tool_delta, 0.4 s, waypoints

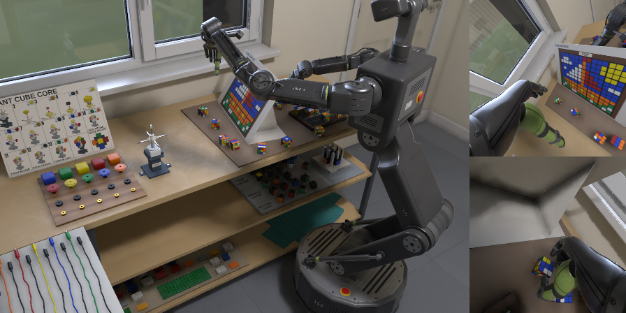R 251 1047 1946, 0 100 -1, -90 1 44, 29, tips 16 17 107, 16 78 108, 6 43 74, -10 40 66, -21 39 59. L -51 747 1684, 0 100 1, -1 1 -100, 96, tips 15 12 123, 21 -106 124, 4 -106 125, -13 -107 122, -28 -104 102. Base. Camera 1086, 2 58 82, 100 -3 0

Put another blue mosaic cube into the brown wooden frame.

R500500510500500499501t500500500i500500500m500500500r500500500l500500500 L500500500 B500500500
